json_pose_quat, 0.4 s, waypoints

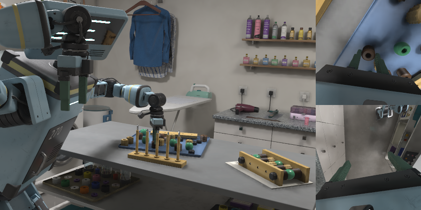R 308 -379 1193, 0 0 -100, 0 100 0, 110. L 407 477 882, 0 -1 -100, -32 95 -1, 39. Base. Camera 644 -1252 1338, -13 98 -15, 99 14 4
{"right": {"position": [0.308, -0.379, 1.193], "rotation": [0.001, 0.000, -1.000, 0.000], "gripper": 0.110}, "left": {"position": [0.407, 0.477, 0.882], "rotation": [0.000, -0.163, 0.987, -0.005], "gripper": 0.039}, "base": [0.000, 0.000, 0.000]}

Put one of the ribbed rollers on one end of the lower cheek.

{"left": {"position": [0.407, 0.477, 0.887], "rotation": [0.000, -0.162, 0.987, -0.005], "gripper": 0.025}}
